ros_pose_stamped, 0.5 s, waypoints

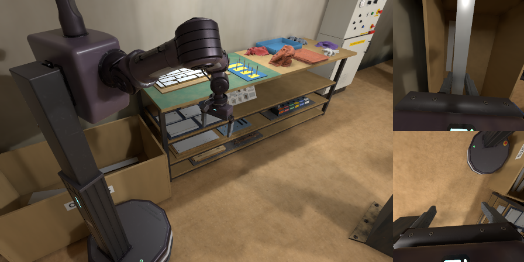R 302 -411 1076, 0 0 -100, 0 100 0, 110. L 304 669 764, 0 -1 -100, -41 -91 1, 27. Base. Camera -353 -775 1635, 65 46 -61, 58 -82 0
right_pose: {position: {x: 0.3015, y: -0.4114, z: 1.0764}, orientation: {x: 0.000, y: -1.000, z: 0.000, w: 0.001}}
right_gripper: {position: 0.1100}
left_pose: {position: {x: 0.3035, y: 0.6692, z: 0.7644}, orientation: {x: 0.977, y: -0.211, z: 0.000, w: 0.003}}
left_gripper: {position: 0.0273}
base: {forward: 0.0000, left: 0.0000, turn_left: 0.000}

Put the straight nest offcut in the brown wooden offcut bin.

right_pose: {position: {x: 0.3015, y: -0.4120, z: 1.0763}, orientation: {x: 0.000, y: -1.000, z: -0.001, w: 0.001}}
left_pose: {position: {x: 0.2091, y: 0.5793, z: 0.6186}, orientation: {x: 0.978, y: -0.210, z: -0.001, w: 0.002}}
left_gripper: {position: 0.0002}
